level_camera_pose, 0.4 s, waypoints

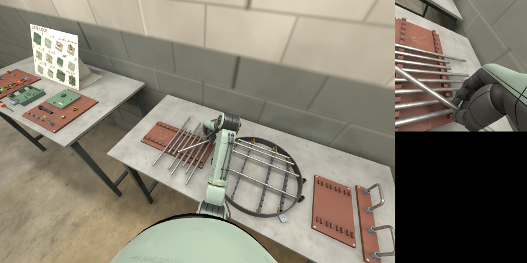R 66 686 554, 5 100 1, -37 1 93, 6, tips 19 43 148, 31 67 150, 8 68 150, -13 51 68. Head -3 49. Camera 774, 0 75 66, 100 0 0
R516672389505600501463501593006t500500500i500500500m500500500r500500500 E500500

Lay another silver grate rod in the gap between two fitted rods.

R546671380505600507505493600000t503523491i498488495m499489495r500499501
